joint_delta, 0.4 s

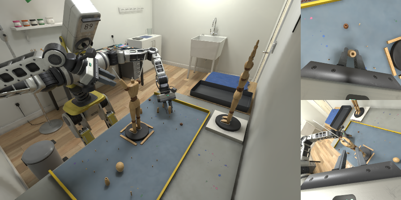R joints 127 60 -97 114 -53 54 15, 420 -101 382, 33 72 -62, 71 -62 -34, 28. L joints 90 56 -107 102 -104 44 21, 528 220 59, 43 -26 -86, -51 -86 0, 19. Torso joints 394. Base. Camera 867 -454 643, -49 68 -55, 82 58 -2

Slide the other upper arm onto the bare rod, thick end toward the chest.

R500500500501499499500500 L578554567578616571460481 B500500500
